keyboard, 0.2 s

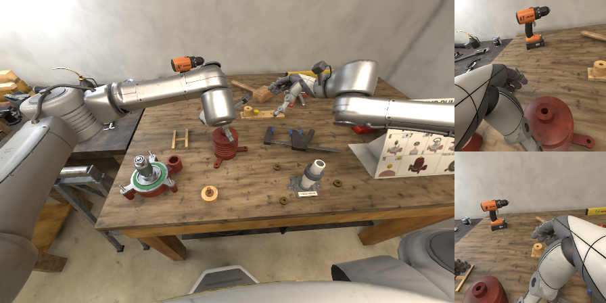R 157 316 505, -67 73 10, 8 -7 99, 104, tips 9 -9 131, 25 117 131, 6 120 130, -12 122 126. L -24 422 481, 26 94 23, 64 1 -77, 104, tips 7 24 126, 24 -125 127, 6 -125 128, -11 -126 124. Base. Camera 579, 0 76 65, 100 0 0

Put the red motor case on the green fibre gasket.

R> a34 f2 w8 k1 q8 l1 thumb 0 -6 0 index 0 3 0 middle 0 1 0 L> a8 f15 s6 i5 q3 l5 thumb -1 -3 2 index 0 5 2 middle 0 3 1 ring 0 3 2
